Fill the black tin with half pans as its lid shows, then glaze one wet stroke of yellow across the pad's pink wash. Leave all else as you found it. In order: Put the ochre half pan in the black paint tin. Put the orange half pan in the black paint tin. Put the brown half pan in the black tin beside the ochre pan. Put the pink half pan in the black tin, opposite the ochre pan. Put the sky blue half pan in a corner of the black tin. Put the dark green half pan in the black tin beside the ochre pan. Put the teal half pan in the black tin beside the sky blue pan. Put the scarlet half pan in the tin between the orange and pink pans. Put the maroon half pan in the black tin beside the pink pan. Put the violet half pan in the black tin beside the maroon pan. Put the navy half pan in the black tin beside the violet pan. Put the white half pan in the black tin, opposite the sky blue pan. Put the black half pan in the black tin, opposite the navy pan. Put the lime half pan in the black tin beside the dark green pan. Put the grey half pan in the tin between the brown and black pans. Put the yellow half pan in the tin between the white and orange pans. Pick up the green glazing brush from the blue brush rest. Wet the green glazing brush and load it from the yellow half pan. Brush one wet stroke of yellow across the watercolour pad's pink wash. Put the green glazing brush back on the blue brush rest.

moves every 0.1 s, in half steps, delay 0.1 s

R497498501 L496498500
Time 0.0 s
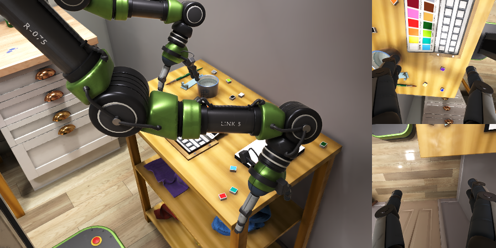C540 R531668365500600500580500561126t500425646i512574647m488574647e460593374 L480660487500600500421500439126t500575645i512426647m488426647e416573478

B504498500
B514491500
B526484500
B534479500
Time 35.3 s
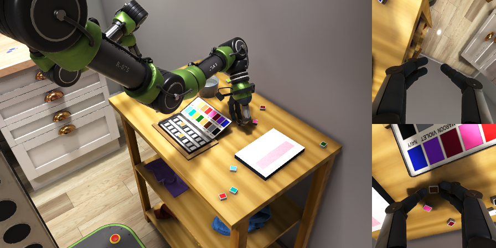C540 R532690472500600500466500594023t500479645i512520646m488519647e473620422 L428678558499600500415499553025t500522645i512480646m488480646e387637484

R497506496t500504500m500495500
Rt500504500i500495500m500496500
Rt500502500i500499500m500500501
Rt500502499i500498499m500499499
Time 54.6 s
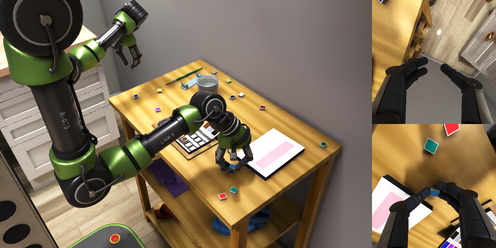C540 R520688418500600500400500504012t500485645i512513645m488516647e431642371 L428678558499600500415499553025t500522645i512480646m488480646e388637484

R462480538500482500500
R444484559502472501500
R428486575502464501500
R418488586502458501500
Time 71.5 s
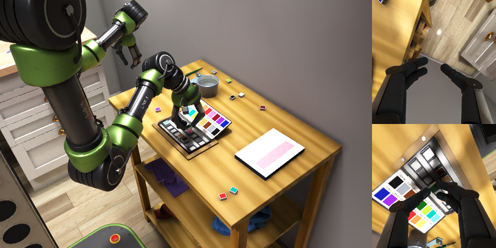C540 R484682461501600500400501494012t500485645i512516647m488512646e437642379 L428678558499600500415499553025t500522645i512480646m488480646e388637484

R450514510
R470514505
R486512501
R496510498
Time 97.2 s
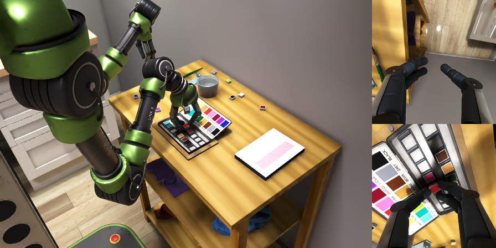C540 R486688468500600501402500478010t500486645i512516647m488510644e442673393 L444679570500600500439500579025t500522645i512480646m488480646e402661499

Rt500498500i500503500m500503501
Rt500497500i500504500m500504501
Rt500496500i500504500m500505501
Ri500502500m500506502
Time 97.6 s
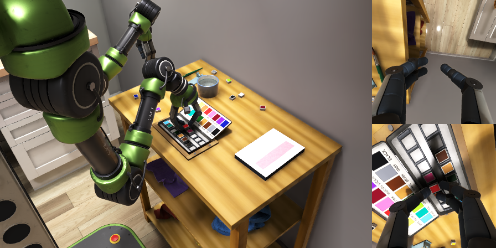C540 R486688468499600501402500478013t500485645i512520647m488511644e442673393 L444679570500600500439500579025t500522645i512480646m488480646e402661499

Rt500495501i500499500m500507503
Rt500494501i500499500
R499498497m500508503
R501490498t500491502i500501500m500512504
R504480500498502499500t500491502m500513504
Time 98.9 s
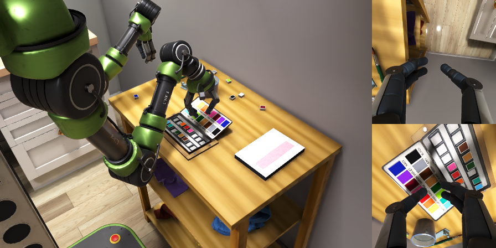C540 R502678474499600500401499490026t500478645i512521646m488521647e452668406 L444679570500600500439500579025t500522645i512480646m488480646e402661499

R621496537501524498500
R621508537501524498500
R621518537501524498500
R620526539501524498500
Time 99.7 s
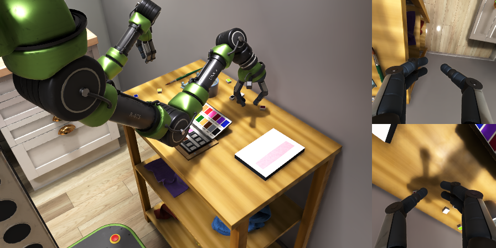C540 R546683488499600499402500519025t500478645i512521646m488521647e478647427 L444679570500600500439500579025t500522645i512480646m488480646e402661499

R547518514503510499500
R526516507
R510512503
R500508500501500498500
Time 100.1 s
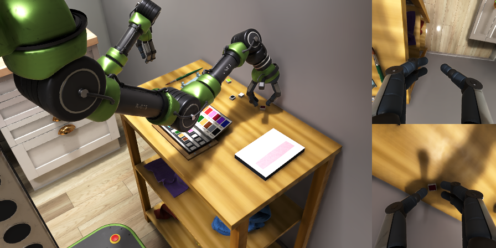C540 R555686491499600500403499525025t500478645i512521646m488521647e482642429 L444679570500600500439500579025t500522645i512480646m488480646e402661499

R498504499
hold
R499502497
hold
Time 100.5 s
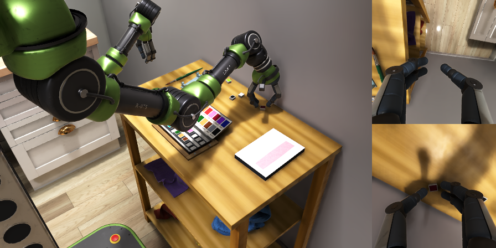C540 R555687491500600500403500525025t500478645i512521646m488521647e482642429 L444679570500600500439500579025t500522645i512480646m488480646e402661499

hold
hold
R499506497
R497512496
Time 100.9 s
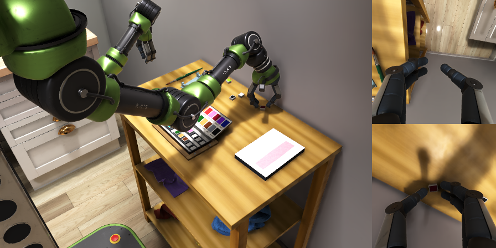C540 R555688491500600500403500525025t500478645i512521646m488521647e482642429 L444679570500600500439500579025t500522645i512480646m488480646e402661499

R498516495
R497514496t500503500i500497500m500496500
R499510497t500504500i500496500m500495500
R499506497t500504500m500495500
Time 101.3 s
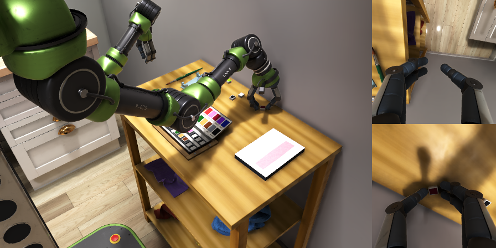C540 R555691490500600500403500525021t500481645i512519646m488518647e482643429 L444679570500600500439500579025t500522645i512480646m488480646e402661499

Rt500504500i500496500m500495500
R499502497t500504500i500496500
Rt500499500i500501500m500499500
Rt500502499i500499500m500497499
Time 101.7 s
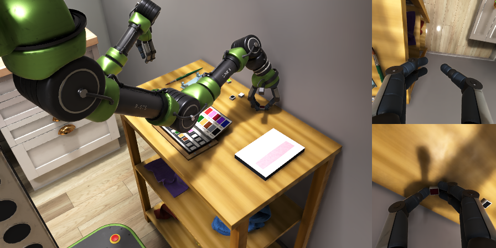C540 R555691490500600500403500525016t500483646i512516646m488517647e482643429 L444679570500600500439500579025t500522645i512480646m488480646e402661499

Rt500503498i500499499m500496498
Rt500504499
R499494497i500498499m500496499
R497484496
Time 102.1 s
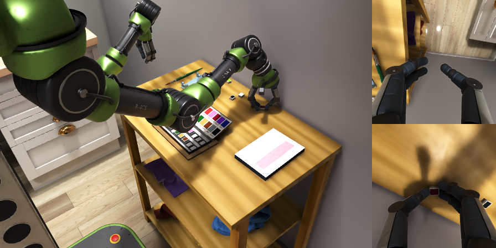C540 R555691490500600500403500525015t500484645i512515646m488516646e482643429 L444679570500600500439500579025t500522645i512480646m488480646e402661499

R494474494
R489470492500496500500
R473468483500490500500
R456470477500484500500
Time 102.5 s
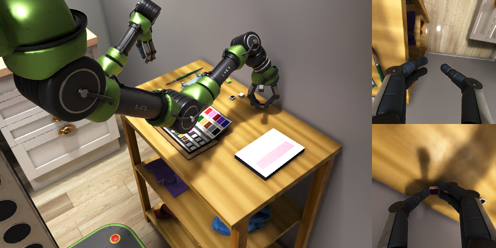C540 R553686489500600500403500522015t500484645i512515646m488516647e480645428 L444679570500600500439500579025t500522645i512480646m488480646e402661499

R433468464500476500500
R415466455500470500500
R402464446500464500500
R395464442500462500500
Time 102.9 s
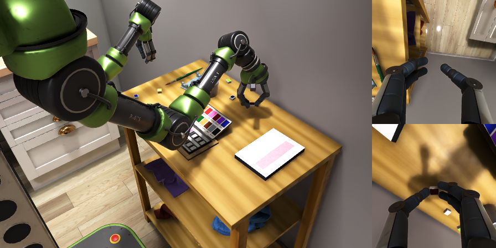C540 R540681483500600501400500506015t500484645i512515646m488516647e471655420 L444679570500600500439500579025t500522645i512480646m488480646e402661499

R389470441499460502500
R387476440499458502500
R387488440497458501500
R387500440499458502500
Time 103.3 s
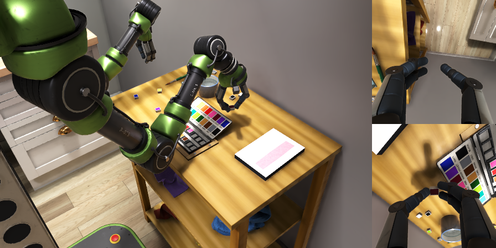C540 R520676473501600500402501481015t500484645i512515646m488516647e460665409 L444679570500600500439500579025t500522645i512480646m488480646e402661499

R387516440499458502500
R391528440499460502500
R402534446499464502500
R416532453499468502500
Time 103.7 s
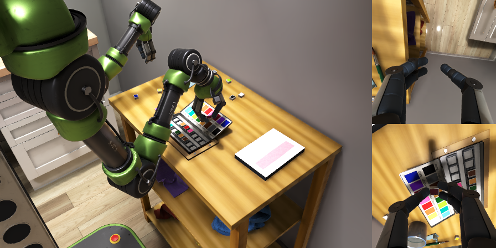C540 R501680463501600500409501458015t500484645i512515646m488516647e448672394 L444679570500600500439500579025t500522645i512480646m488480646e402661499

R435528465499476502500
R454524476500484500500
R475518487
R489514492500496500500
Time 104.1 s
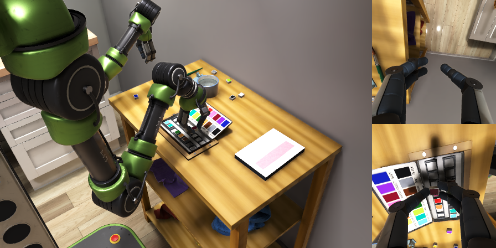C540 R492685458501600500415500448015t500484645i512515646m488516647e441674385 L444679570500600500439500579025t500522645i512480646m488480646e402661499

R497510496
hold
R501504498
hold
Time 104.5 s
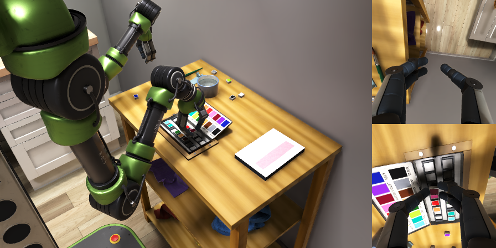C540 R492686458500600500415500447015t500484645i512515646m488516647e441675384 L444679570500600500439500579025t500522645i512480646m488480646e402661499

hold
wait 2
R503500499502490501500
R505500498502480501500
R505502498500480500500
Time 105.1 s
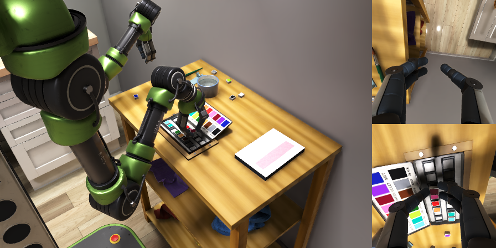C540 R492686458500600500416500446015t500484645i512515646m488516647e441675383 L444679570500600500439500579025t500522645i512480646m488480646e402661499

R503506499500486500500
R501508498
R499508497
R499506497
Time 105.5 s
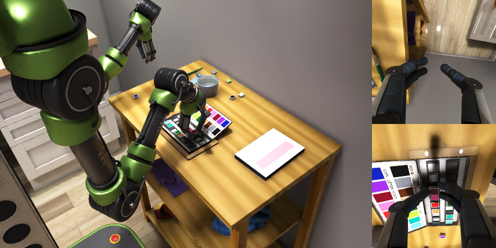C540 R493688458500600500421500438015t500484645i512515646m488516647e441675383 L444679570500600500439500579025t500522645i512480646m488480646e402661499

Ri500499500m500497499
R498502499t500501500m500499500
R498502499t500499500i500501500m500501500
Rt500498500i500502500m500502500
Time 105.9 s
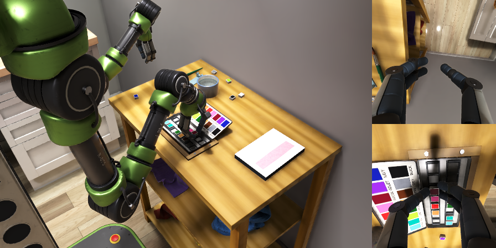C540 R493688458500600500421500438015t500484645i512515646m488516647e440675382 L444679570500600500439500579025t500522645i512480646m488480646e402661499

Rt500497500i500503500m500502500
R501500498t500498500
Rt500498500i500501500
Ri500499500
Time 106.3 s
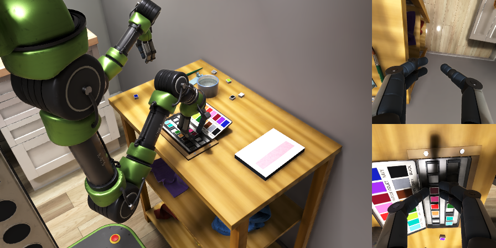C540 R493689458500600500421500438018t500483645i512518646m488518647e440675382 L444679570500600500439500579025t500522645i512480646m488480646e402661499

R501498498t500497501i500499500 L499498497501502498500
R499492497t500496501 L501500485501508498500
R499484497t500495501i500501500m500502500 L505500469500516500500
R501476494500502500500t500495501 L509502448500528500500
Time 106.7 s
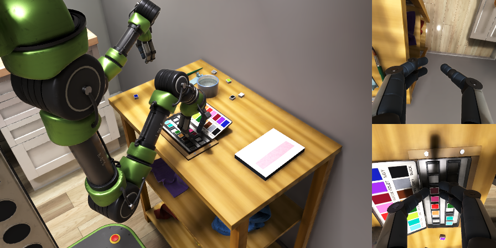C540 R493688458500600500421500438021t500480645i512517646m488519647e441675382 L444680568500600500442500582025t500522645i512480646m488480646e402662497

R505474487500504500500 L513504432500538500500
R513476471500510500500t500499500i500502500 L514504422500544500500
R524482454500518500500 L515504420500546500500
R537488431500528500500t500501500i500502501 L515504420500546500500
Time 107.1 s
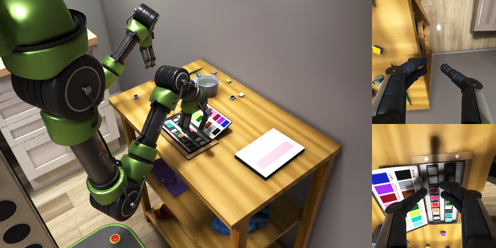C540 R495684454500600500418500443025t500478645i512519646m488520647e441675383 L447680556500600500464500593025t500522645i512480646m488480646e398667489

R547492412500536500500 L515506420500546500500
R553492399500540500500 L515506420500546500500
R558490395500542500500 L515504420500546500500
R557490392498544499500 L515504420500546500500
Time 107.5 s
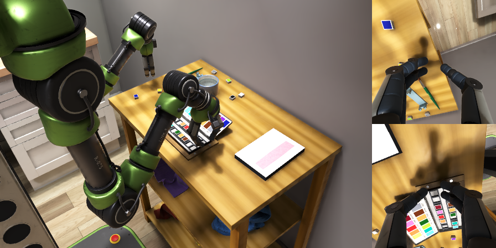C540 R503682440499600501408500460025t500479645i512521647m488520647e440675379 L449681544500600500488500599025t500522645i512480646m488480646e394670482

R557492392498544499500 L515504420498546499500
R557492392498544499500 L515506420498546499500
R560492391498544499500 L515506420498546499500
R560490391498544499500 L515506420498546499500
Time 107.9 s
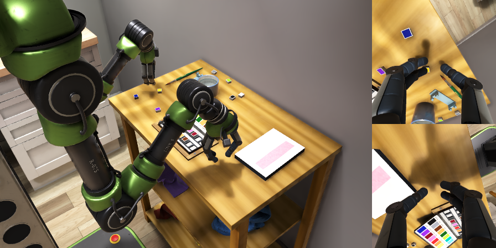C540 R515681419499600501401499489024t500479645i512521647m488520647e439675377 L453683528500600500519500598025t500522645i512480646m488480646e387673473

R559490393498542499500 L514504422499546497500
R552492401498538499500 L516504423501546498500
R546494413498534499500 L514506422500546500500
R535494435498528499500 L515506420500546500500
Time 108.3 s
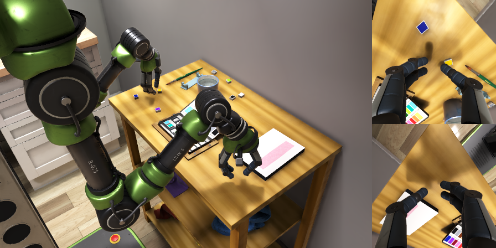C540 R524680401499600501401499513024t500479645i512521647m488520647e443675377 L456683515500600501546499589025t500522645i512480646m488480646e382674468

R524494454498520499500 L514506422498546499500
R511496474 L514504422498546499500
R504498488 L515504424498544499500
L512506434498538499500
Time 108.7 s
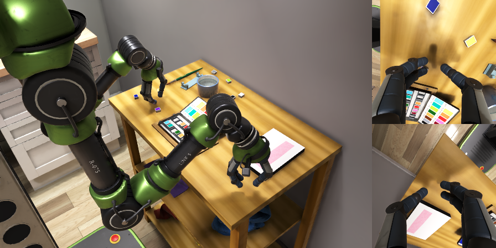C540 R528679395500600500402500521024t500479645i512521647m488520647e445675377 L459684501500600500568500573025t500522645i512480646m488480646e377675465

L508508450498528499500
L504510471498516499500
L500510487
L497510496500502500500
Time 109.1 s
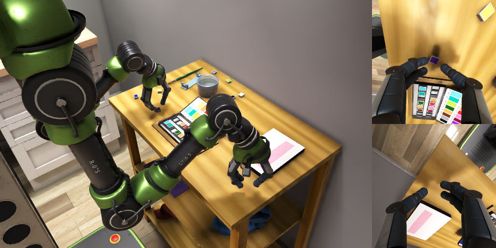C540 R528679395500600500402500521024t500479645i512521647m488520647e445675377 L460686494500600500577500564025t500522645i512480646m488480646e375675464

L498506499
L498504499
hold
hold
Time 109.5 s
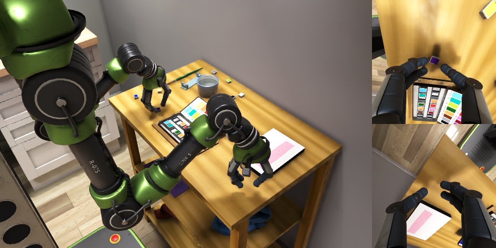C540 R528679395500600500402500521024t500479645i512521647m488520647e445675377 L460687494500600500577500563025t500522645i512480646m488480646e375675464

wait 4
L496500503
hold
hold
hold
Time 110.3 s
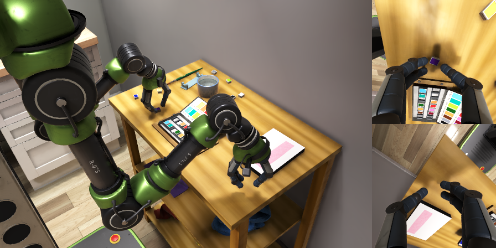C540 R528679395500600500402500521024t500479645i512521647m488520647e445675377 L460687495500600500577500563025t500522645i512480646m488480646e374675464

hold
L497506501
L497514501500502500500
L497518501
L499516502t500496500i500504500m500504500
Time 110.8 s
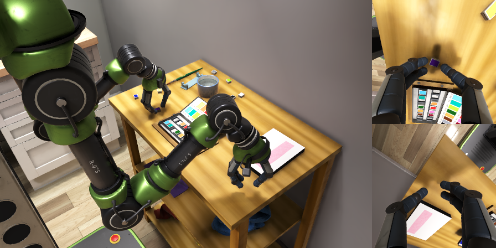C540 R528679395500600500402500521024t500479645i512521647m488520647e445675377 L460689495500600500578500563025t500522645i512480646m488480646e373675463

L499510502t500495500
L497506501t500495500i500505500m500505500
L498502499t500495500i500505500m500505500
Lt500497499i500502499m500502499
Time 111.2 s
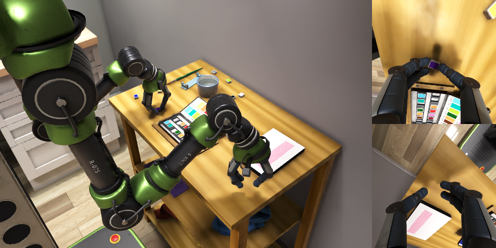C540 R528679395500600500402500521024t500479645i512521647m488520647e445675377 L460691495500600500578500563016t500517645i512484646m488484646e373675463

Lt500496498i500503499m500502499
hold
Lt500496499i500504499m500502500
hold
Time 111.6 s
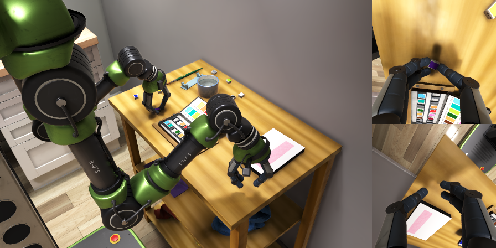C540 R528679395500600500402500521024t500479645i512521647m488520647e445675377 L460691495500600500578500563013t500515645i512485646m488487646e373675463

L498494499
L498486499
L500476496
L505470491500498500500
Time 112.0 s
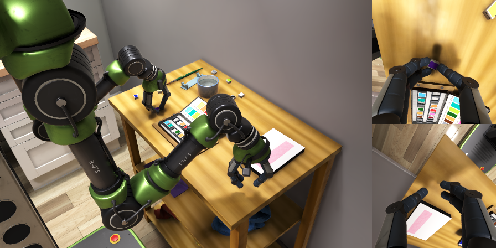C540 R528679395500600500402500521024t500479645i512521647m488520647e445675377 L460689495500600500578500563012t500515645i512484647m488488646e374675463

L516472479500496500500
L529476466500494500500
L544480446500490500500
L556482432500488500500
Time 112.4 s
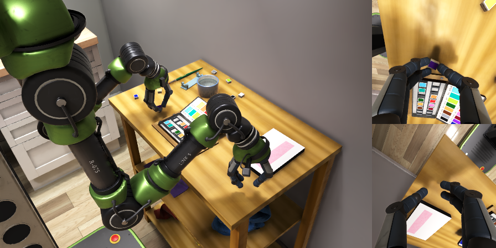C540 R528679395500600500402500521024t500479645i512521647m488520647e445675377 L465685490500600500576500565012t500515645i512484647m488488646e379675464

L567484420500486500500
L571486413498486499500
L574488412498486499500
L575492411498486499500
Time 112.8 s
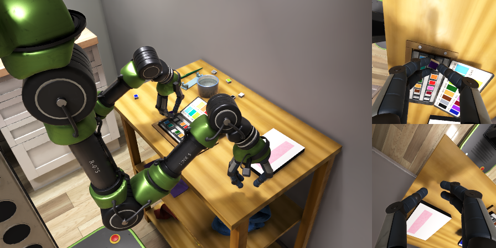C540 R528679395500600500402500521024t500479645i512521647m488520647e445675377 L475683477500600500571500571012t500515645i512484647m488488646e388673463

L575496411500484500500
L572500411501484498500
L565504421501486498500
L556508432499488497500
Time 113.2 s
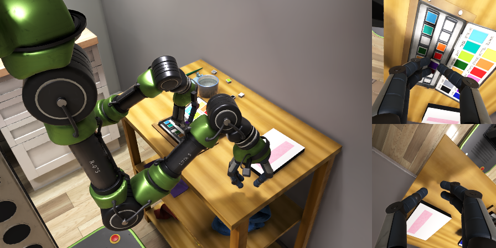C540 R528679395500600500402500521024t500479645i512521647m488520647e445675377 L490683460500600500563500578012t500515645i512484647m488488646e404668457

L541510449498492499500
L529512463498494499500
L515512481
L505512491
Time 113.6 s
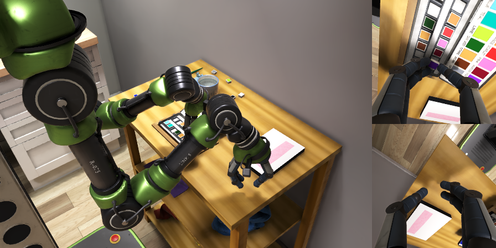C540 R528679395500600500402500521024t500479645i512521647m488520647e445675377 L497685453500600500559500580012t500515645i512484647m488488646e409666454

L498510499
L497506501
hold
hold
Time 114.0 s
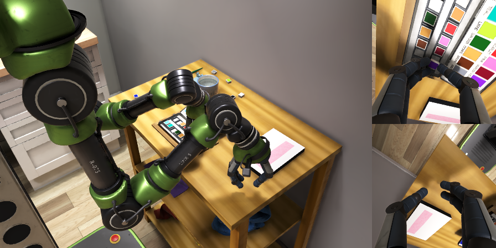C540 R528679395500600500402500521024t500479645i512521647m488520647e445675377 L497686452500600500559500580012t500515645i512484647m488488646e409666454

L497500501t500498500i500506498
hold
hold
hold
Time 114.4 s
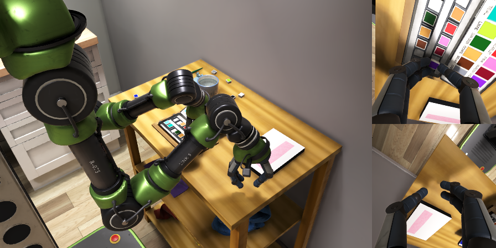C540 R528679395500600500402500521024t500479645i512521647m488520647e445675377 L497686452500600500559500580012t500516646i512485646m488488646e409666454

L496500503500494500500
L496500507500488500500
L496504507
L497506505500492500500
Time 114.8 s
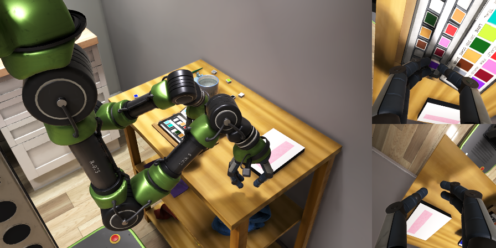C540 R528679395500600500402500521024t500479645i512521647m488520647e445675377 L497687453501600499555500583012t500516646i512485646m488488646e409666454

L496508503
L496506503t500496499
L497506501
Lt500497499i500504499
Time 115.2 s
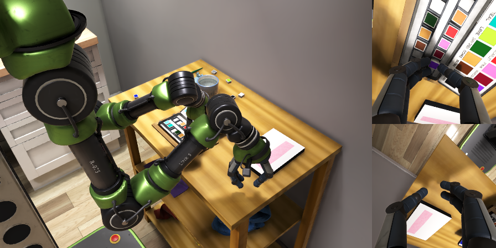C540 R528679395500600500402500521024t500479645i512521647m488520647e445675377 L497688454500600500554500584012t500515646i512485646m488488646e409666454

L498502499t500499500i500501500
L497502501t500501500i500499500m500499500
Lt500503500i500498500m500497500
L497500501t500505500i500497499m500496500
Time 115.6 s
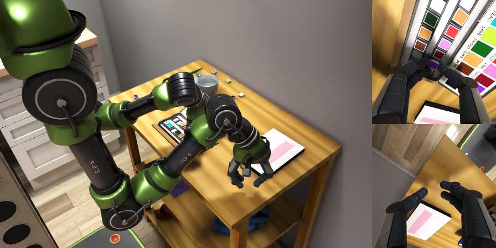C540 R528679395500600500402500521024t500479645i512521647m488520647e445675377 L497689453500600500554500584013t500515645i512483647m488487646e408666454

Lm500496500
Lt500505501i500498500
Lt500506501i500499500
L499496502t500506501
L499490502t500507501
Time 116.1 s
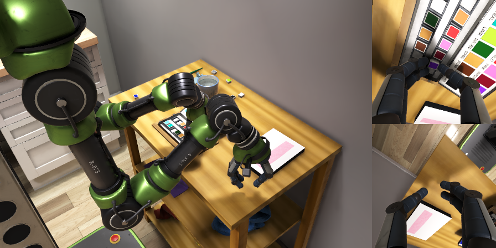C540 R528679395500600500402500521024t500479645i512521647m488520647e445675377 L496689453500600499554500584018t500517645i512481646m488484646e408666454

L498482504t500509501m500499500
L496474507501498498500
L490474510500496500500t500507501
L476478524500492500500t500501500i500499500m500498500
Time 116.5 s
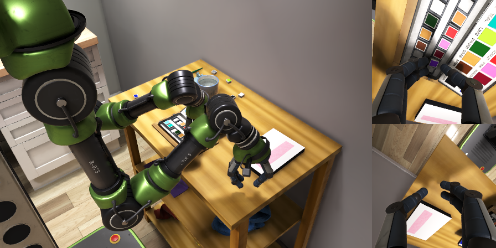C540 R528679395500600500402500521024t500479645i512521647m488520647e445675377 L496686454500600500554500584026t500524646i512481646m488483646e409666454

L462484538500486500500t500497500
L443490560500478500500m500498501
L427494577500472500500t500497500m500498501
L416498589502468501500
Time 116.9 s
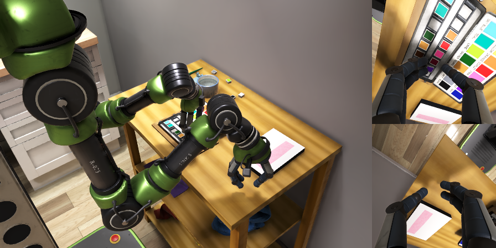C540 R528679395500600500402500521024t500479645i512521647m488520647e445675377 L491684460501600499547500588026t500523646i512480646m488481646e406667456

L411500595502466501500
L410500597502464501500
L407500598500464500500
L407502598500464500500
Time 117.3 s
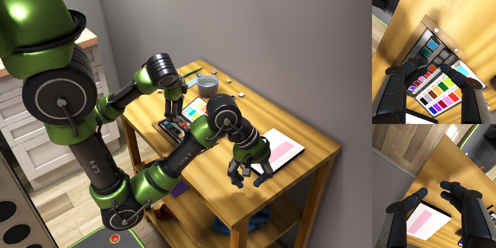C540 R528679395500600500402500521024t500479645i512521647m488520647e445675377 L474684478501600500526500597025t500522646i512480646m488480647e394672462

L407502598500464500500
L407504598502464501500
L407504598502464501500
L407504598502464501500
